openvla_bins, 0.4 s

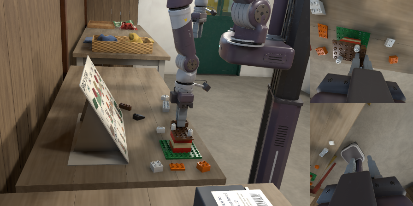R 234 -376 1628, -7 93 35, 54 -26 80, 37. L 93 70 1069, -7 93 35, -16 -36 92, 14. Base. Camera 525, 7 -93 -35

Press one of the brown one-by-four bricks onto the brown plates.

128 128 128 128 128 128 101 127 131 128 128 128 128 1 128 128 128
